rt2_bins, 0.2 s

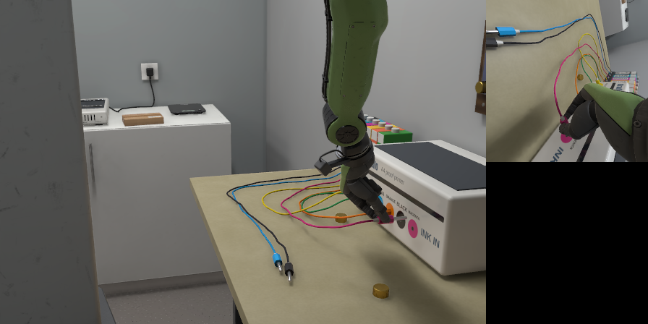R 83 -670 86, -42 -50 -76, 91 -18 -38, 2, tips 15 36 125, 16 62 126, 7 44 65, -10 41 58. Base. Camera -643 -54 461, 87 -40 -28, -42 -91 -1

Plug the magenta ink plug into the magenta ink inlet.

0 127 124 117 131 122 134 255 128 128 128 128 128 128 128 128 129 128 128 129 128 128 128
